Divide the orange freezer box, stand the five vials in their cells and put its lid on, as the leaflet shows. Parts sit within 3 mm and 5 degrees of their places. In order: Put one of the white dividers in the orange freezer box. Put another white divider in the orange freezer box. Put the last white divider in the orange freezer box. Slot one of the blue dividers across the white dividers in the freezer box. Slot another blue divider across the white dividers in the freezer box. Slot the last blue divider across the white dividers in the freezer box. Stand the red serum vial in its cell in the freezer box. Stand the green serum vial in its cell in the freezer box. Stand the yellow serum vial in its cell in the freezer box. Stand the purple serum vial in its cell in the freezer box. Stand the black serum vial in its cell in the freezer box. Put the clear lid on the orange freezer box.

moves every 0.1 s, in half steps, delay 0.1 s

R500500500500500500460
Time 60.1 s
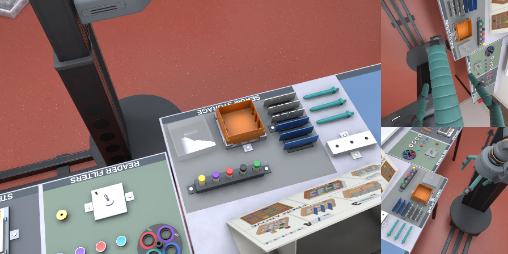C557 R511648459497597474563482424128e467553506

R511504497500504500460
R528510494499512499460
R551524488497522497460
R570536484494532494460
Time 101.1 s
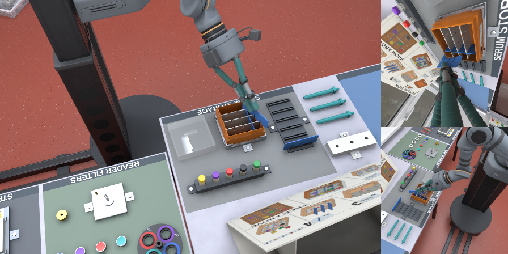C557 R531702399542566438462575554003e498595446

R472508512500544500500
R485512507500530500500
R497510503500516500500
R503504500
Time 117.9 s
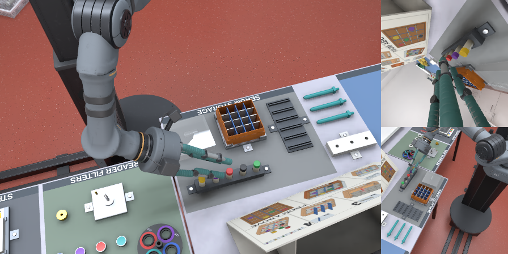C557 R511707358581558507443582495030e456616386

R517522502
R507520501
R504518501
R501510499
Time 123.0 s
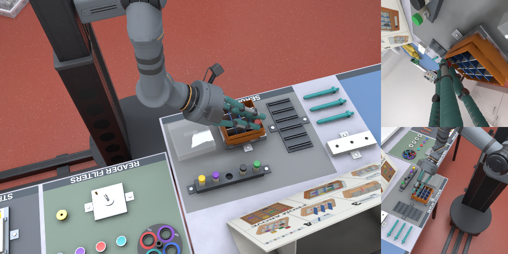C557 R534709392582558507443582494021e474610403

R500500500
hold
hold
R494482497500500500503e496484513
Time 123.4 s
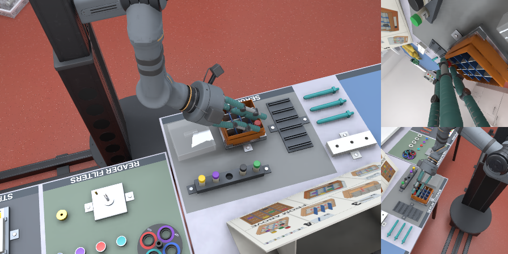C557 R534710392582557507443582494027e474611402

R487464493
R477466467
R470480436
R467494416
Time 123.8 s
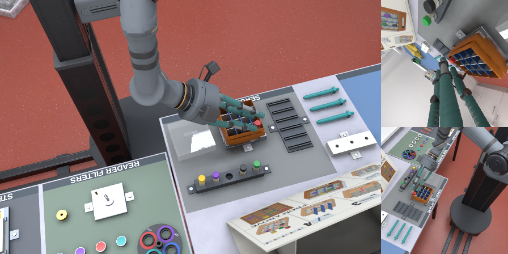C557 R531704387581558506443582494030e472606403

R467500413501500499500
R470504416
R471504423e479528464
R479502441
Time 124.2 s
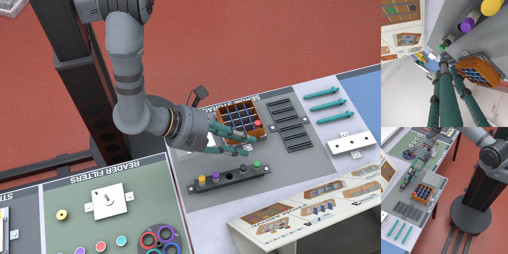C557 R524704369582557507443582495030e467610393

R486502465
R495502485
hold
hold
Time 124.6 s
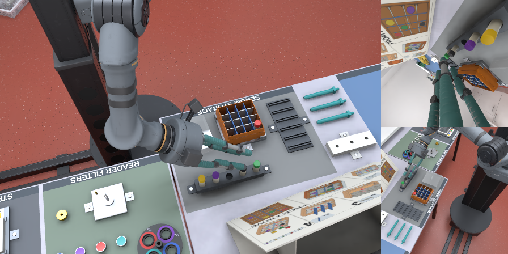C557 R521705362582557507443582495030e465613389

hold
R516504501
R531512502
R541520503
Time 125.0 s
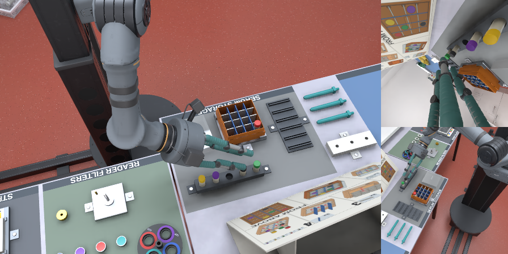C557 R523705363582557507443582495030e465613389

R538524503
R528524502
R516522501
R508520500
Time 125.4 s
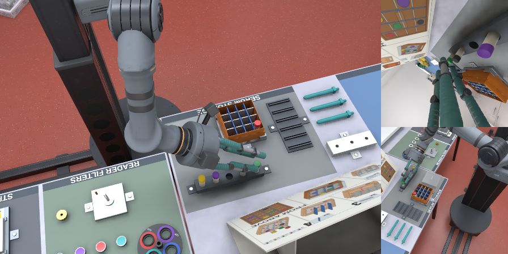C557 R530709363582557507443582495030e471617389

R504516498
R500510500
R500504500
hold
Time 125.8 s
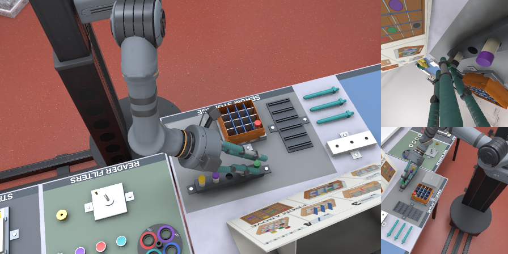C557 R531713363582557507443582495030e472620388

R500500500500500500488
hold
hold
hold
hold
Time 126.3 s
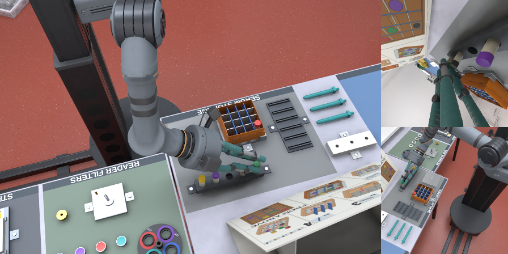C557 R531713363582557507443582495022e472620388

hold
R500480500
R501458501500500500507
R500430503e503440523
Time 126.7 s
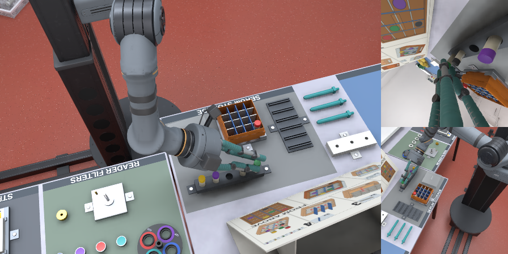C557 R531710363582557506443582495021e471619389

R499416513
R494438547
R489472584
R487492604
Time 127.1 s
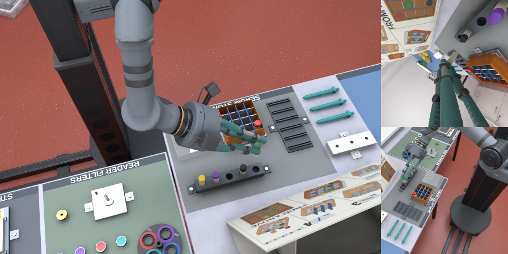C557 R530697370582557506443582495021e472605395

R487500609
R487506601500498500500
R488510585
R493520554e491512524
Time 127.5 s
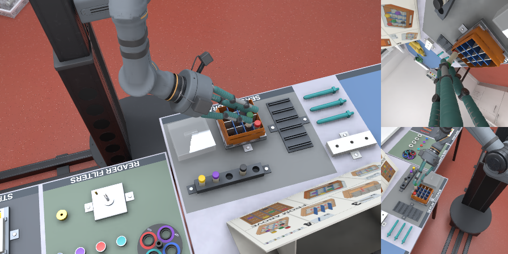C557 R527697391582557505443582494021e469599405

R496526524
R500520506
hold
R500500500
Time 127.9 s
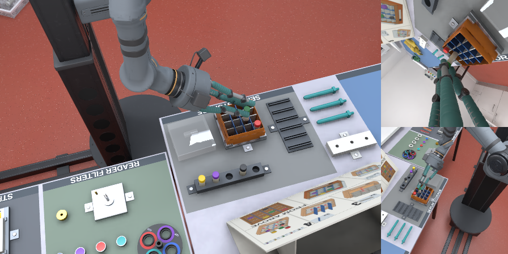C557 R527701396582557506443582494021e468602408

hold
hold
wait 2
R500502500
R500506500
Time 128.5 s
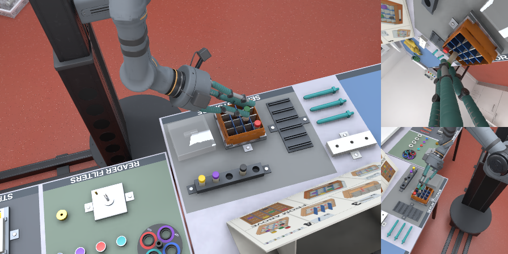C557 R527700396582557506443582494021e468601408

R500508500
R500510500
R500512500
R500512500
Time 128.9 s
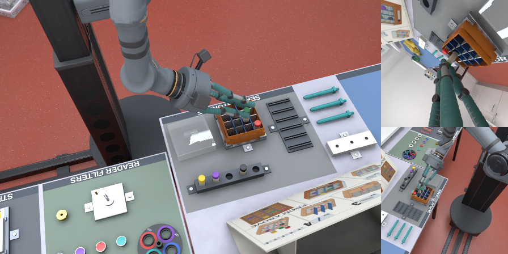C557 R527702396582557506443582494021e468603407

R500512500
R500510500
R500510500
R500512500
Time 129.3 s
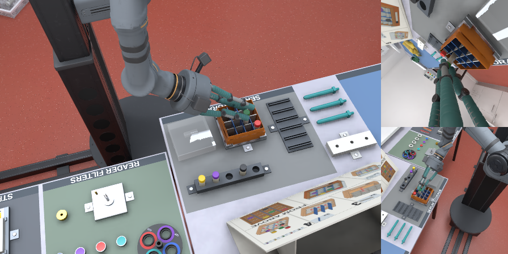C557 R527704396582557506443582494021e468605406

R500512500
R500512500
R500510500
R500510500
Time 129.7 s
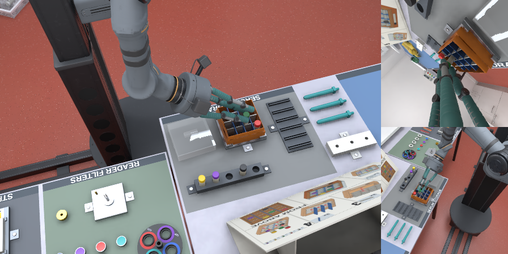C557 R527707396582557506443582494021e468607405

R500512500
R500512500
R500512500
R500510500500500500510
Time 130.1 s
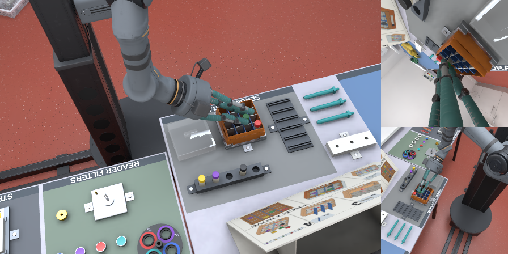C557 R527709396582557506443582494021e467610404

R500504500500500500506
hold
hold
R500500500
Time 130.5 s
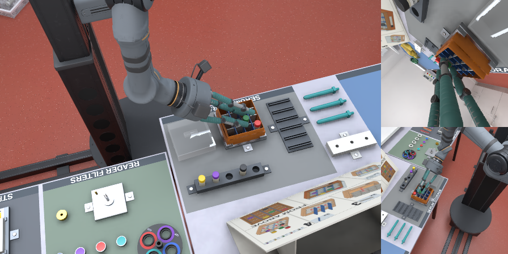C557 R527711396582557506443582494027e467611404

hold
hold
R493478499500500500503
R483460492
R461464468e472472495
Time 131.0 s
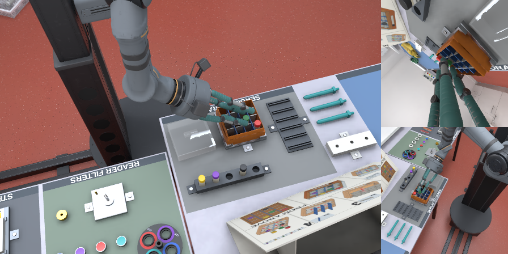C557 R526708396582557506443582494029e467609404

R445478445e461490480
R435492426e453506469
R432500424
R432502424
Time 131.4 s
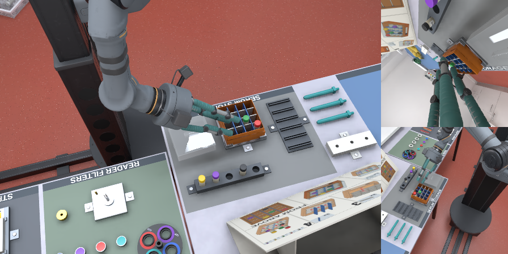C557 R514704384582557506443582494030e460606401

R430502422501500501500
R430504422
R433504422
R435502426
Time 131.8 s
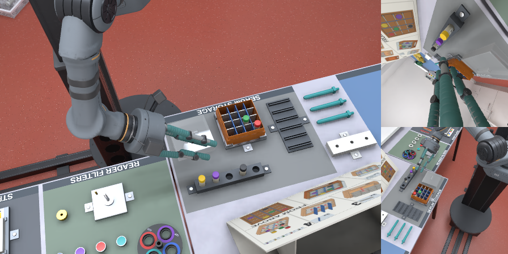C557 R499704367581557507443582495030e450610391

R439502431499502501500e463526473
R454502447
R472502468
R488500483
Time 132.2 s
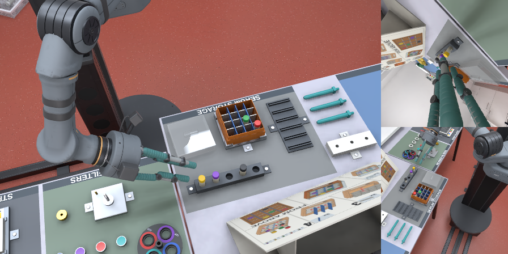C557 R488704355581558507442582495030e441616384

R497500494
hold
hold
R516506501
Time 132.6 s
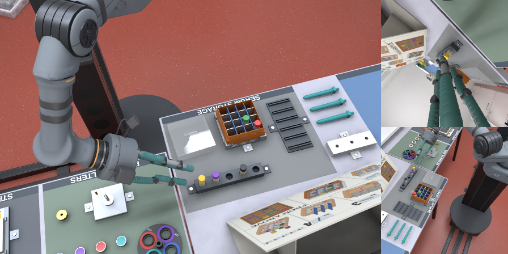C557 R487704353581558507442581495030e440616383

R531512502
R541518503
R540520505
R528522502
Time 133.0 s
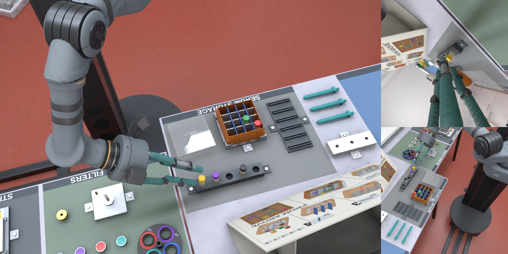C557 R493707353581558507442582495030e444618383

R516522501
R507520501
R504516501
R503510500
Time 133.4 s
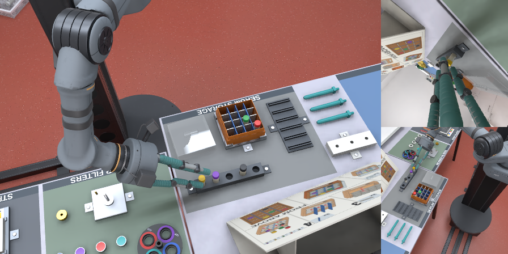C557 R496712354581558507442582495030e446621382

hold
hold
R500500500500500500488
hold
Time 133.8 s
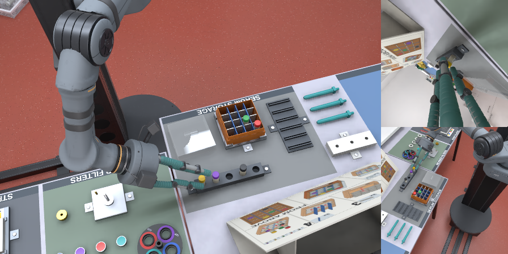C557 R497713354581558506442581495030e446622382

R500500500
hold
hold
hold
R500482500
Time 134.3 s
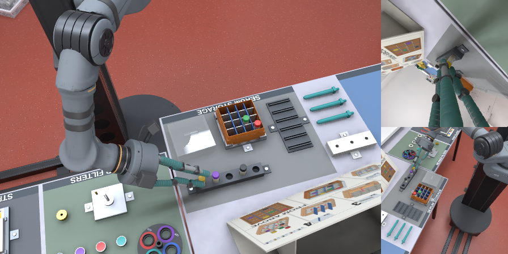C557 R497713354581558507442581495021e446622382

R500460500
R501432501e507444515
R506418508
R525436535
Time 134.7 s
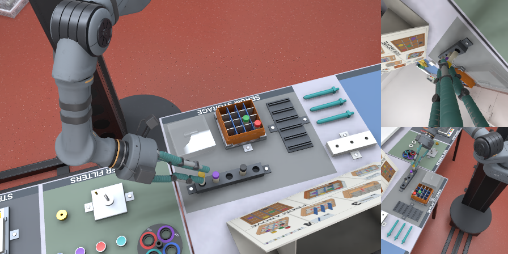C557 R497704354581558506442581495021e447615384

R548468565
R563490582e545468551
R564498586
R563502588
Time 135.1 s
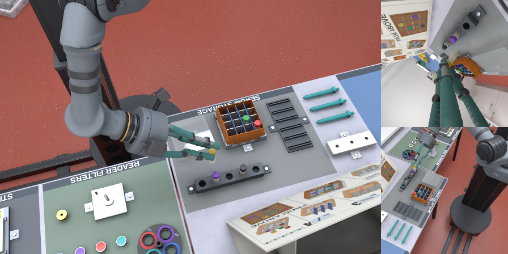C557 R505696365581558506442581495021e454604393

R563502585
R557504577500498500500
R550510567
R531518540
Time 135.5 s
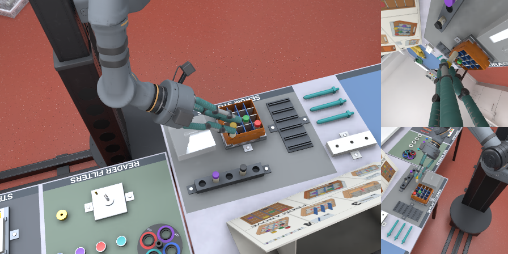C557 R518696383581558506442581495021e463599402

R513524518
R501516501
R500506500
hold
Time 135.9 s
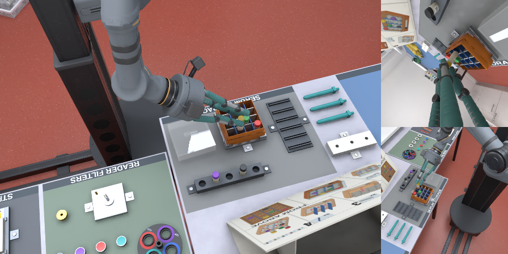C557 R523700389581558506442581494021e465601403

hold
hold
hold
R500502500
R500504500
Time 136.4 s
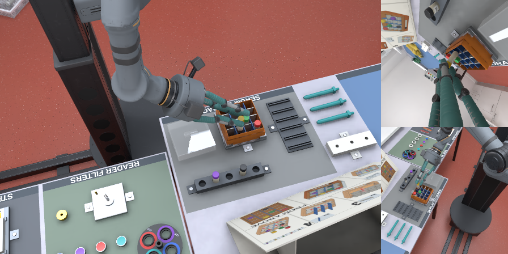C557 R523700389581558506442581494021e466602403

R500506500e499510504
R500510500
R500512500
R500512500
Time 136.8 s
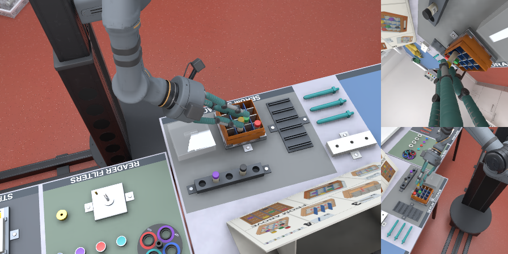C557 R523702389581558507442581494021e466603404

R500512500
R500510500
R500510500
R500512500
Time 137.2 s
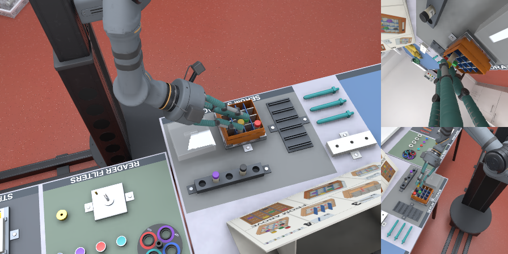C557 R523704389581558506442581494021e465605403

R500512500
R500512500
R500512500
R500512500
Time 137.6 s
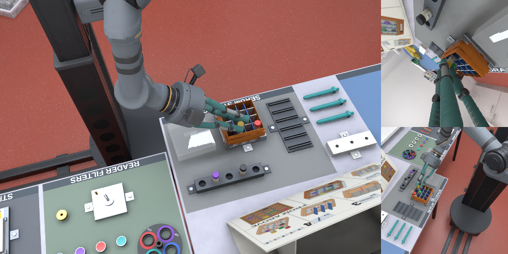C557 R523707389581558507442581494021e465608402

R500512500
R499512499
R500510500500500500506
R500508500
